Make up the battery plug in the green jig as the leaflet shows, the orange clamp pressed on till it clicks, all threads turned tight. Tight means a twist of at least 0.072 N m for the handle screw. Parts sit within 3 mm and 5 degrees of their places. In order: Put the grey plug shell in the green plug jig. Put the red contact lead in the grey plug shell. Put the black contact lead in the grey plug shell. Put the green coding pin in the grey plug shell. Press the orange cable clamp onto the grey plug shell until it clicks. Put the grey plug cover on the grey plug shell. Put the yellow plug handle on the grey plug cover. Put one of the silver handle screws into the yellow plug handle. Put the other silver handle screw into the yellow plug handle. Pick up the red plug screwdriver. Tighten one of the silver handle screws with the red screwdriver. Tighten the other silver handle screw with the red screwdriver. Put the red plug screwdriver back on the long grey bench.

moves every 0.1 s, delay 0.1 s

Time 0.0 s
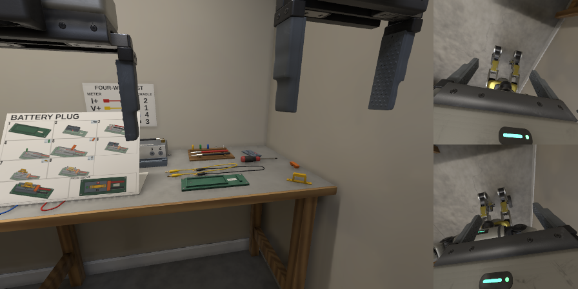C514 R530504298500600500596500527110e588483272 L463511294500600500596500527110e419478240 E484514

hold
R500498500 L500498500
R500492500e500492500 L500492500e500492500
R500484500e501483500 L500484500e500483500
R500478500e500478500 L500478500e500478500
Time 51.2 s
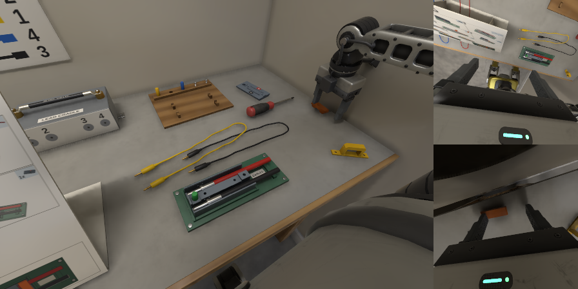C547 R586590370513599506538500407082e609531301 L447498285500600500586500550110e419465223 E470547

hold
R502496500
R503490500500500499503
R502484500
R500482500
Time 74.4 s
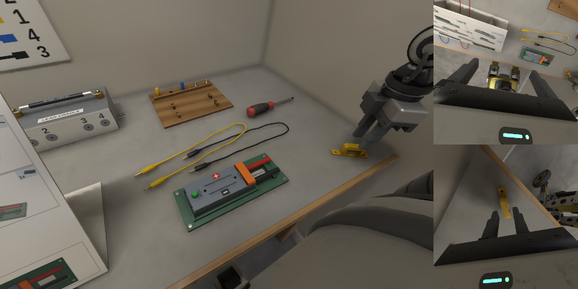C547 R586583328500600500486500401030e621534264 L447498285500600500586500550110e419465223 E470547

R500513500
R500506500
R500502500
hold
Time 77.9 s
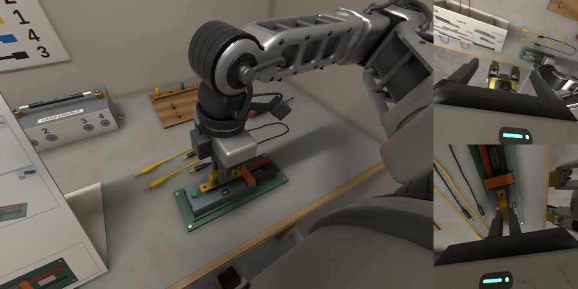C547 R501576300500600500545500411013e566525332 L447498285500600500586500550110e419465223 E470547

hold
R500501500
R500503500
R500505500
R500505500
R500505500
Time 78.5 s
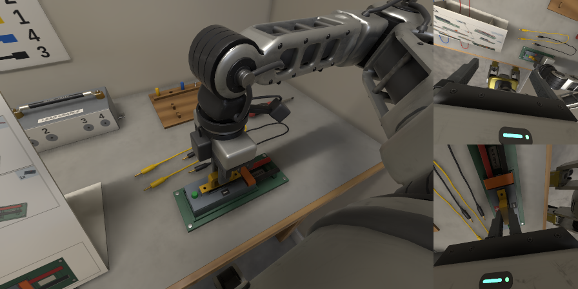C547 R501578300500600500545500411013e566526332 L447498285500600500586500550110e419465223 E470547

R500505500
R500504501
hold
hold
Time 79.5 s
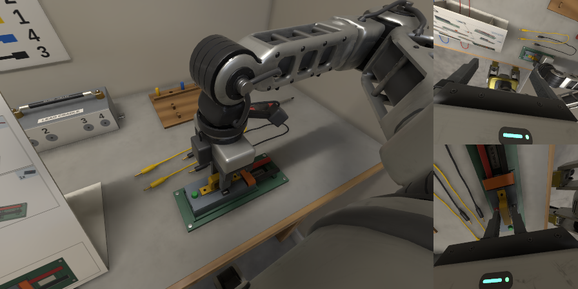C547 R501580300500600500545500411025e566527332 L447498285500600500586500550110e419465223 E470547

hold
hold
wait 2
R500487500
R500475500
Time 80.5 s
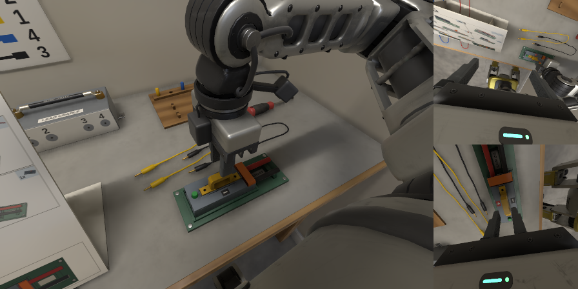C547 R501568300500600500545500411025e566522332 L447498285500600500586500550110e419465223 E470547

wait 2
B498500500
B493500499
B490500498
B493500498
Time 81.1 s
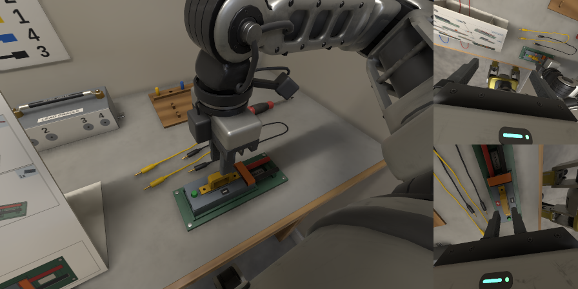C547 R501568300500600500545500411025e566521332 L447498285500600500586500550110e419465223 E470547

hold
hold
hold
hold
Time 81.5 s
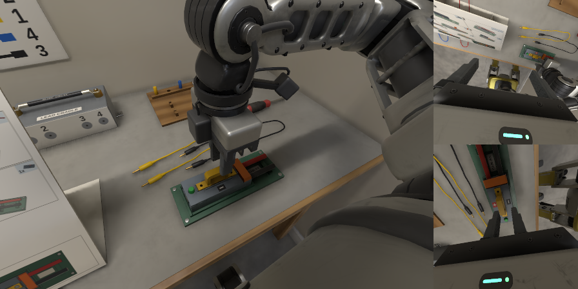C547 R501568300500600500545500411025e566521332 L447498285500600500586500550110e419465223 E470547

hold
hold
R498500511499505501500 L494506499500500500486
R497501524499510502500 L488512498500500500462
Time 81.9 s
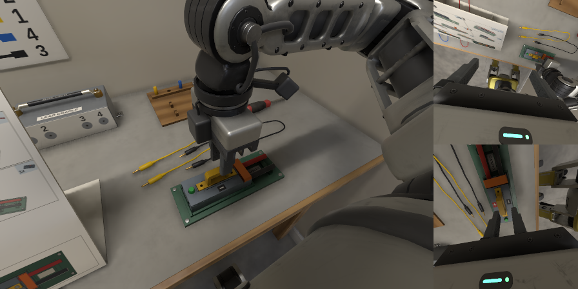C547 R501568301500600500544500410025e566521332 L447499285500600500586500550107e419465223 E470547

R495502538499515504500 L481518498
R493502548499519505500 L478522497500500500483
R492502555499522506500 L479521497
R492502559499523506500 L482517498500500500495e488506493
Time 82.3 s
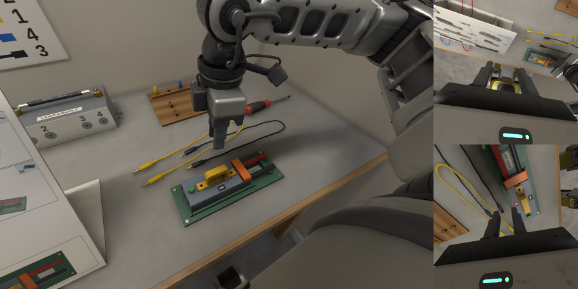C547 R499569318494600498521500402025e572525330 L439507284500600500586500550055e412468220 E470547

R492502561500523507500 L488512499
R492502561501523507500 L493506499
R492502561502524506500e495500502 L497503499
R492502561502524506503
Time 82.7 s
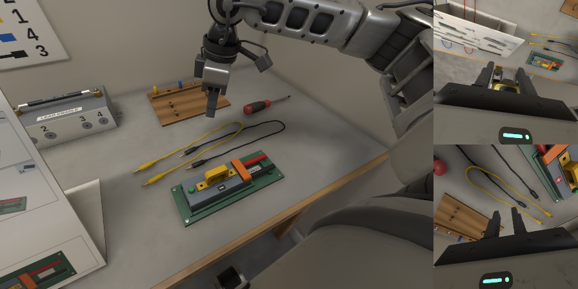C547 R496570345484599502486499401025e575527329 L434511284500600500586500550050e408471218 E470547

R491501561503524507500
R491502561503524507500
R491501562504524506500
R492501562504523505500
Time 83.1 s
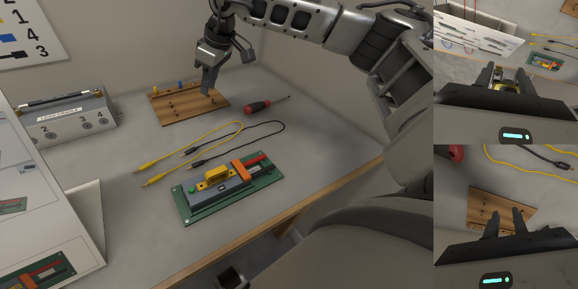C547 R492571371477597512452499413028e569528331 L434512284500600500586500550050e407471218 E470547

R492501562505523505500
R492502562505524505500
R492501559505523505500
R493501554506521504500
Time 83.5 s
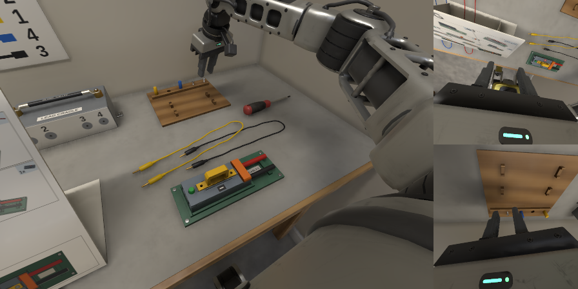C547 R490572398478594525424499435028e556529334 L434512284500600500586500550050e407471218 E470547

R494507543505517503500
R495514530504512502500
R497514517503506501500
R498509507
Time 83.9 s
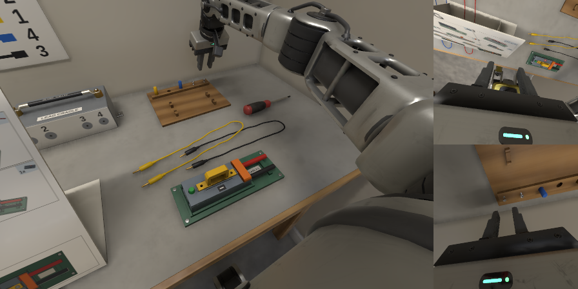C547 R488576415481592535412500453028e539530335 L434512284500600500586500550050e408471218 E470547

hold
R498501500
hold
hold
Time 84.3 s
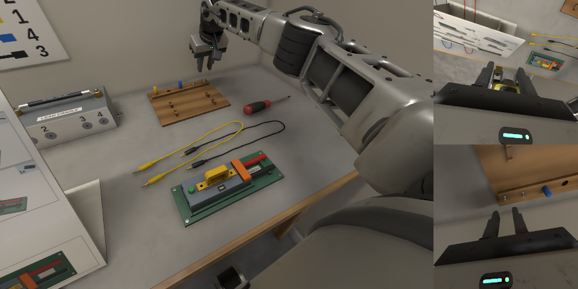C547 R488578416481591536412500453028e537531335 L434512284500600500586500550050e408471218 E470547

hold
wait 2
R498509499500500500497
R498518499
R499522499
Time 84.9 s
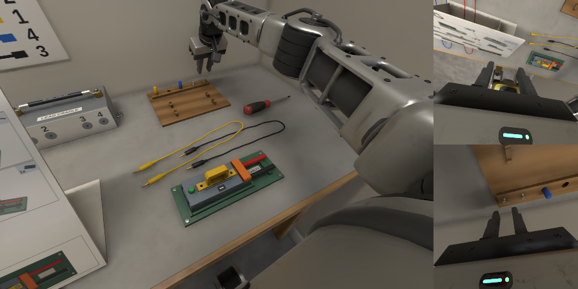C547 R487580415481591536412500453025e537531335 L434512284500600500586500550050e407471218 E470547

R500520500
R500513500
R500507500
R500502500
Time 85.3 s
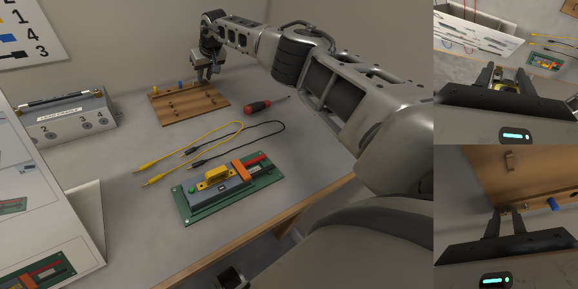C547 R487587415481591536412500453025e537535334 L434512284500600500586500550050e407471218 E470547

hold
R500500500500500500475
hold
hold
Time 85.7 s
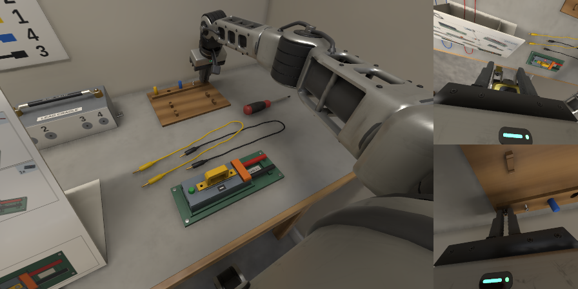C547 R487588415481591536412500453008e537536334 L434512284500600500586500550050e407471218 E470547

hold
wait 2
R500487500
R500472498
R501458490500496500500
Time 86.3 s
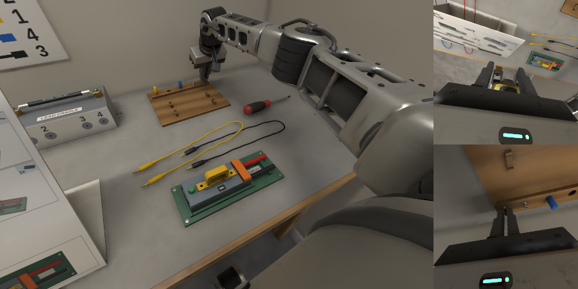C547 R487584415481591536412500453008e537535334 L434512284500600500586500550050e408471218 E470547

R503455479500491499500
R506468467500486500500
R508485457499482500500
R509494449499479500500e551499493
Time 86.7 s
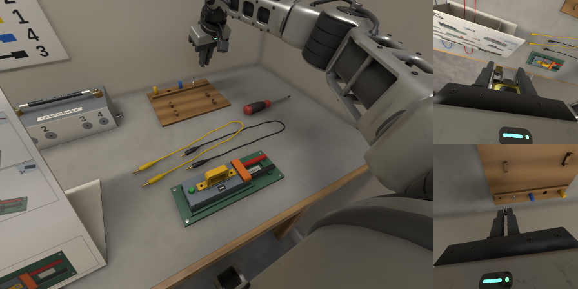C547 R489569404476591534420501440008e550528335 L434512284500600500586500550050e408471218 E470547

R510498441499475500500e551499489
R511500435499473500500
R511500433499472500500
R511501432499472500500
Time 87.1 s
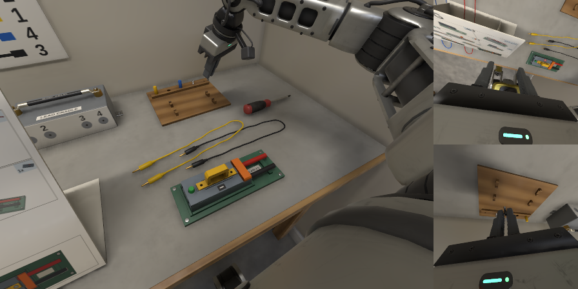C547 R493567379466591523447501415008e571527331 L434511284500600500586500550050e408471218 E470547

R512501432499472500500
R512501432499472500500
R512501432499471499500
R513501432499471499500
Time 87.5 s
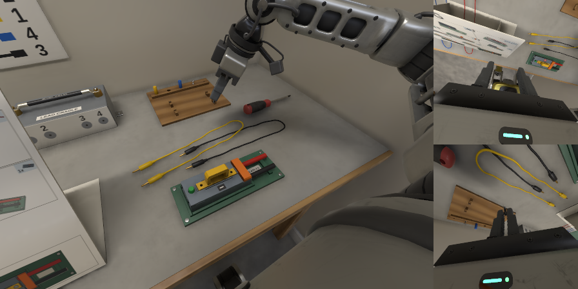C547 R498567349460591507486501401008e587529323 L434511284500600500586500550050e408471218 E470547

R513501432498472500500
R513501433498472500500
R513502434499472500500e513497487
R512508443499476500500
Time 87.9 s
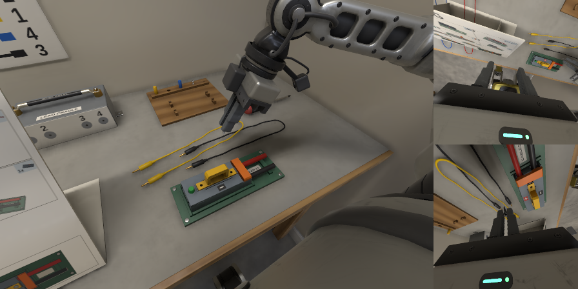C547 R504567321461591490527501404008e595530317 L434511284500600500586500550050e408471218 E470547

R508520463499485500500
R503525482499492500500
R501518494
R500508499
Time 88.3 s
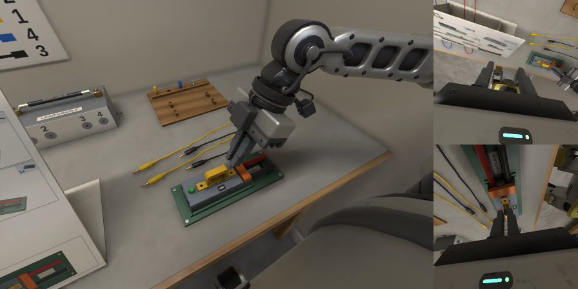C547 R507575307464591481546500411008e599531313 L434512284500600500586500550050e408471218 E470547

R500503500
R500502500
hold
hold
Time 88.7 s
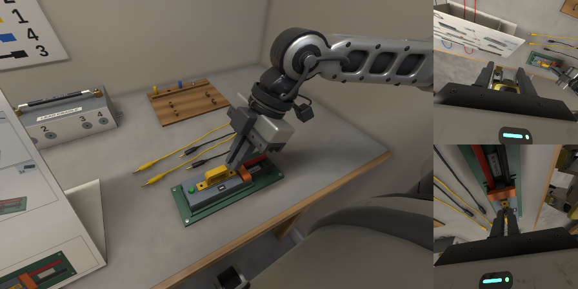C547 R507577307464591481546500411008e599531313 L434512284500600500586500550050e408471218 E470547

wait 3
R500501500
R500503501
R500505501
R500505501
R500505500
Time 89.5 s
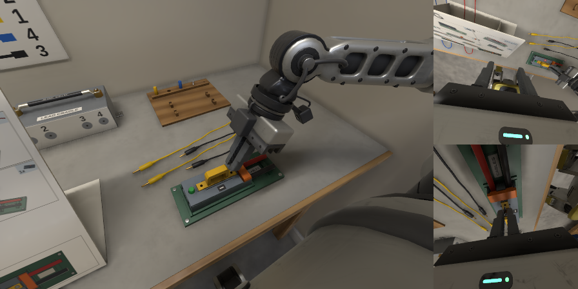C547 R507578307464591481546500411008e599532313 L434512284500600500586500550050e408471218 E470547

R500505500
R501506500
R500500500
hold
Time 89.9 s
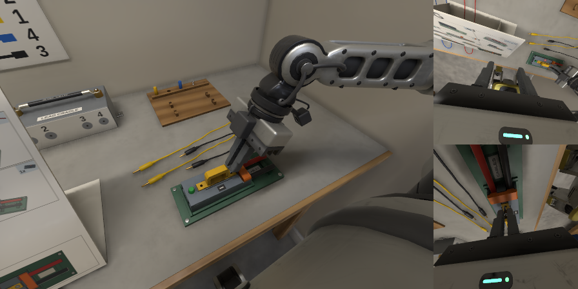C547 R507579307463591482546501411008e600532313 L434512284500600500586500550050e408471218 E470547

hold
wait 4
R500501500
R500503500
hold
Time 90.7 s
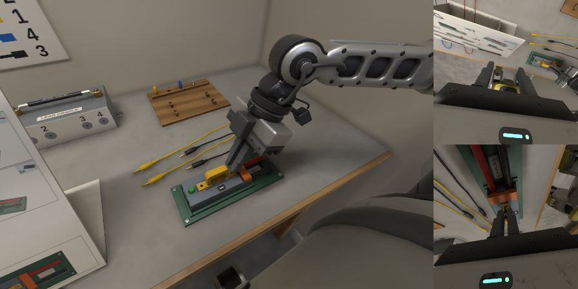C547 R507579307464591481546500411008e599532313 L434512284500600500586500550050e408471218 E470547

hold
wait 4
R501503500
hold
R500503499
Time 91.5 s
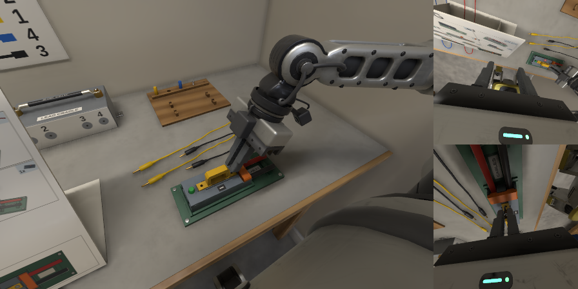C547 R507579307463591481546500411008e600532313 L434512284500600500586500550050e408471218 E470547

R500503498
R500503499
R499503499
R498503500
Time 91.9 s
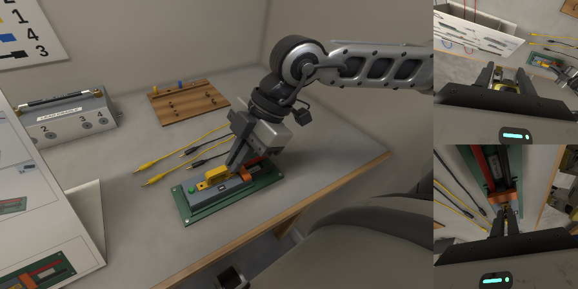C547 R507579307463591482546501411008e599532313 L434512284500600500586500550050e408471218 E470547

R499503500
R500503501
R501503502
R501503503
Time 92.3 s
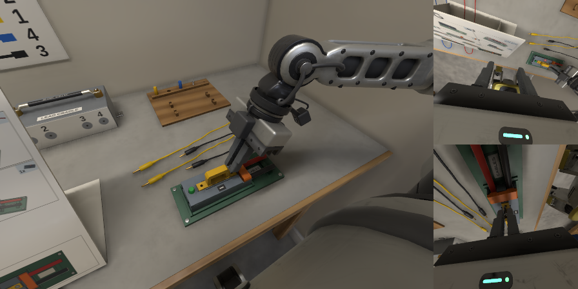C547 R507579307463591481546500411008e599532313 L434512284500600500586500550050e408471218 E470547

R502503502
R503503502
R503503501
R502503499
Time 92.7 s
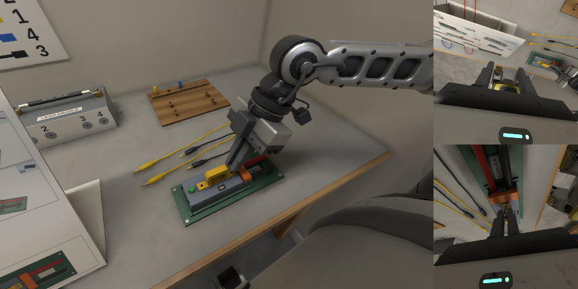C547 R507579308463591481546500411008e600532313 L434512284500600500586500550050e408471218 E470547

R502503498
R502503497
R501503497
R501503496
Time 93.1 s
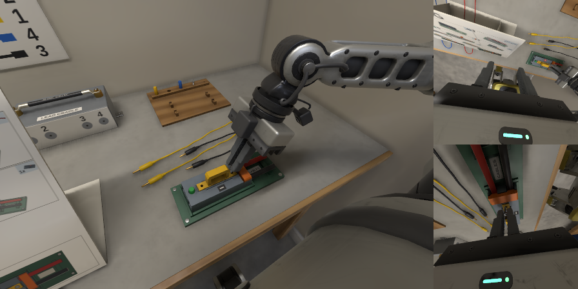C547 R508579307463591482546501411008e600532312 L434512284500600500586500550050e408471218 E470547

R500503495
R499503497
R499501501
R500501502
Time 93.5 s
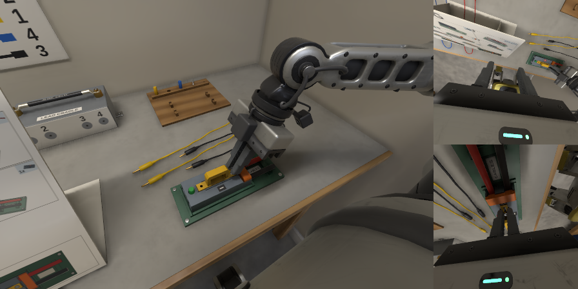C547 R508580306464591481546500411008e600532313 L434512284500600500586500550050e408471218 E470547

R500502501
R500503500
R500503500
R500503500
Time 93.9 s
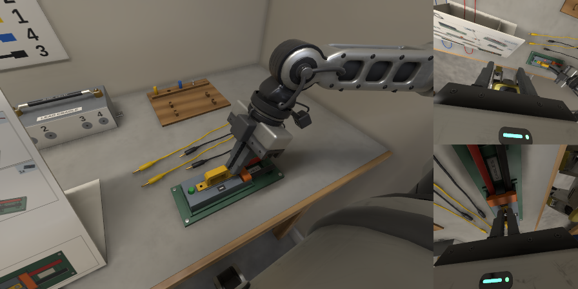C547 R508581306464591481546500411008e600532313 L434511284500600500586500550050e408471218 E470547

R500503500
R500503500
R500503500
R500503500
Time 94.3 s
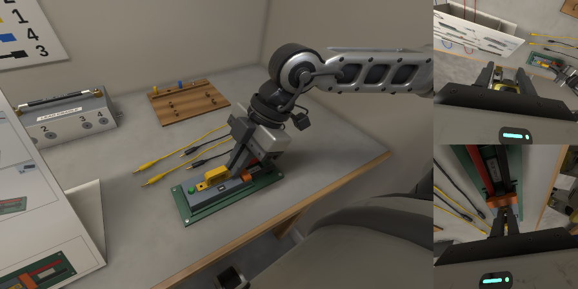C547 R508582306464591481546500411008e600533313 L434512284500600500586500550050e408471218 E470547

R500503500
R500503500
R500504499
R500505499
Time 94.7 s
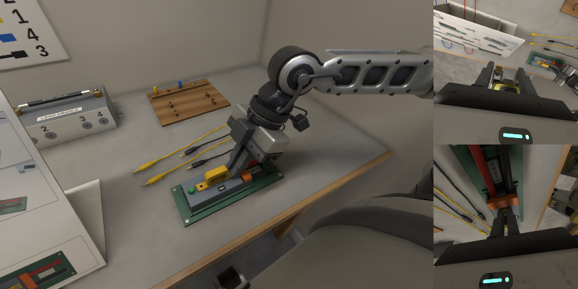C547 R508583307464591481546500411008e600533313 L434512284500600500586500550050e408471218 E470547

R501504500
R501504500499500499500
hold
R501503500
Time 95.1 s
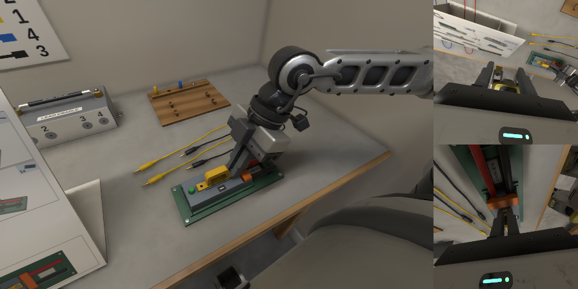C547 R508583307464591481546500411008e600533313 L434512284500600500586500550050e408471218 E470547

hold
R500500500500500500500
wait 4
R500500500500500500512
hold
hold
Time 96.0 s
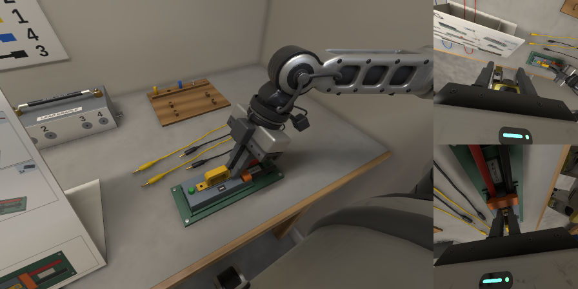C547 R508583307464591481546500411020e600533313 L434511284500600500586500550050e408471218 E470547

hold
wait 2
R500489500
R500477503500499500500
R497472515502494497500
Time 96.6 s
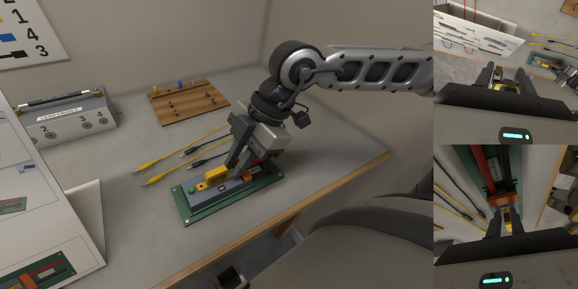C547 R508579307464591481546500411020e600533313 L434512284500600500586500550050e408471218 E470547

R493474529504487494503
R488485543506480491500
R486497553508476490500
R485502558510474490500e455497527
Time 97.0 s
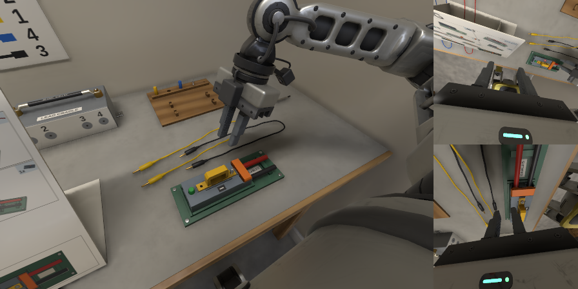C547 R504570321477595481565500424023e589531321 L434512284500600500586500550050e408471218 E470547

R485503560511474491500e456495522
R485503560513474492500e457495517
R485504561513473493503e460493513
R484502562514473495500
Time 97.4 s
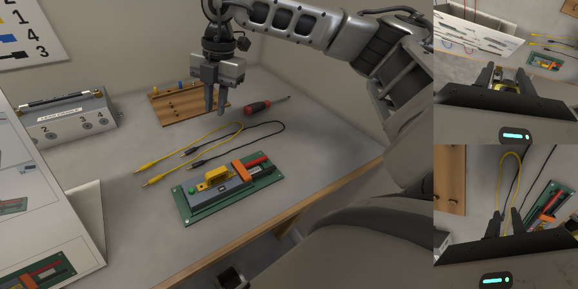C547 R497571347496600491589500455024e570530331 L434512284500600500586500550050e407470218 E470547

R483502562515474496500
R482502562516474497500
R482502562516474499500
R481501563516473500500
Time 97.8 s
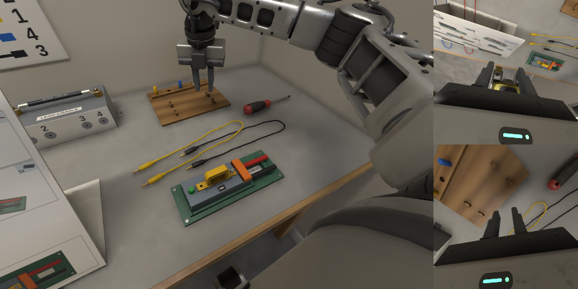C547 R490572373501599511600500493026e555527335 L434511284500600500586500550050e408471218 E470547

R481501563516473501503
R480501561515474503500
R481503557514476504500
R485509545511481504500
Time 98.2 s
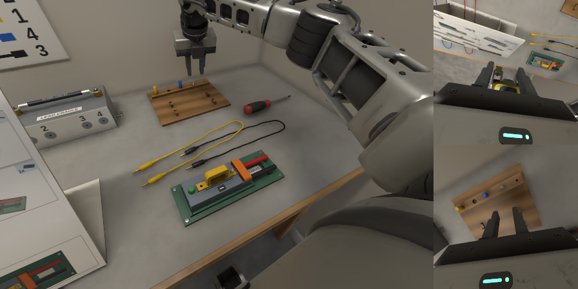C547 R481572399490595529595501531029e542527335 L434511284500600500586500550050e408471218 E470547

R490515530508487503500
R495514516
R499509507503498501500
R500505502
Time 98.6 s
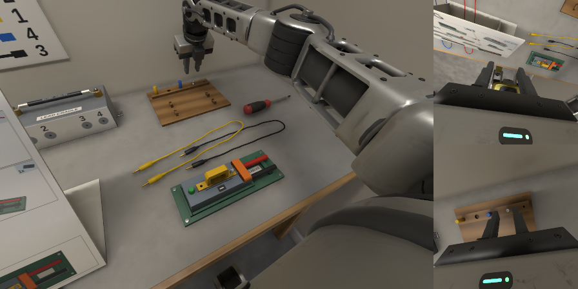C547 R477577410481592535589501546029e532530334 L434511284500600500586500550050e408471218 E470547

hold
hold
hold
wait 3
R501509500500500500496
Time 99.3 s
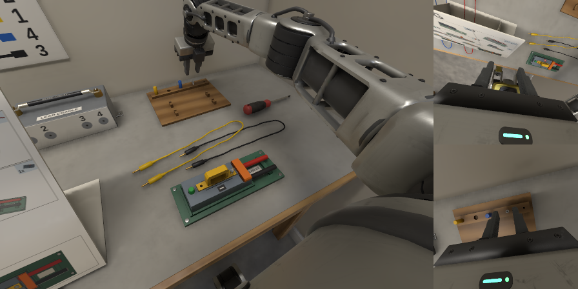C547 R477578410481591536589500546029e533531334 L434511284500600500586500550050e408471218 E470547

R501518501
R501522501
R500519500
R500513500
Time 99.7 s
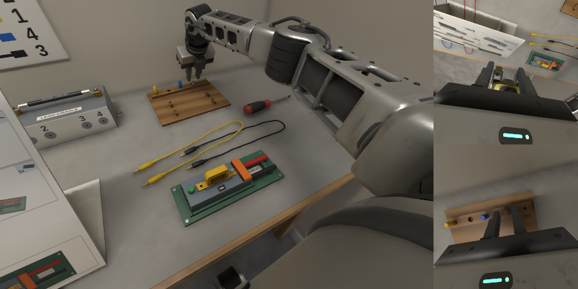C547 R478585410481591536589500546025e533534334 L434511284500600500586500550050e408471218 E470547

R500507500
hold
hold
R500500500500500500475
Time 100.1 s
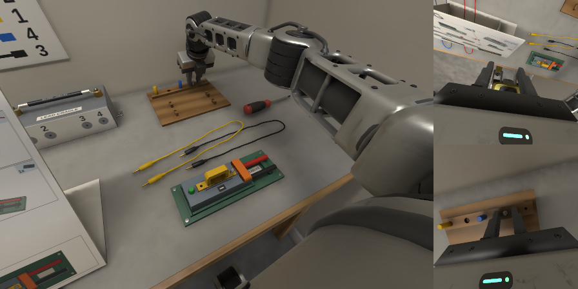C547 R478587410481591536589500546025e533536334 L434511284500600500586500550050e408471218 E470547

hold
hold
hold
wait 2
R499488500
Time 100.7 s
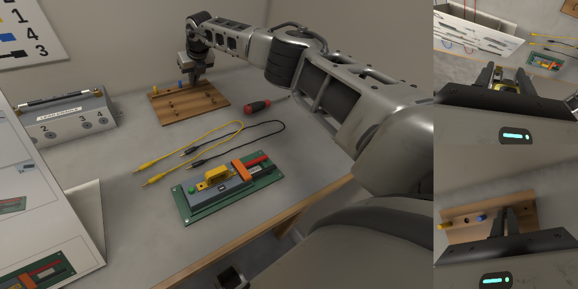C547 R478587410481591536589500546008e533536334 L434511284500600500586500550050e408471218 E470547

R500474499
R501461492500503500500
R502457484500507500500
R504467472499512500500
